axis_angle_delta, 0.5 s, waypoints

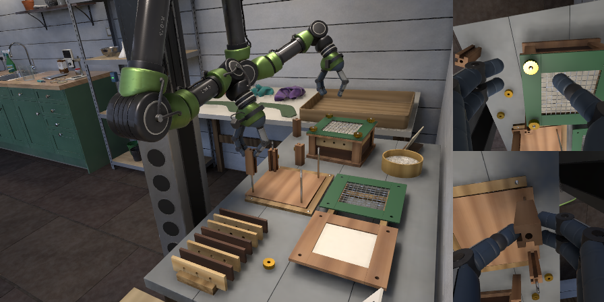R 179 -75 153, -7 1 -100, -96 28 7, 18, tips 0 -17 143, 12 17 146, -12 18 146. L 403 400 205, 0 0 -100, 88 -47 0, 53, tips 0 36 145, 12 -35 147, -12 -35 147. Base. Camera 415 -953 565, -31 86 -40, 95 29 -10

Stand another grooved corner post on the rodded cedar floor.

right position: -0.2 0.0 -6.4; rotation: 0.60 -0.80 0.01 1.6; gripper: 0.3; thumb: 0.0 2.4 -1.1; index: 0.0 -2.3 -1.0; middle: 0.0 -2.5 -1.2
left position: 0.0 0.0 0.0; gripper: 5.4; thumb: 0.0 0.0 0.0; index: 0.0 -0.1 0.0; middle: 0.0 -0.1 0.0
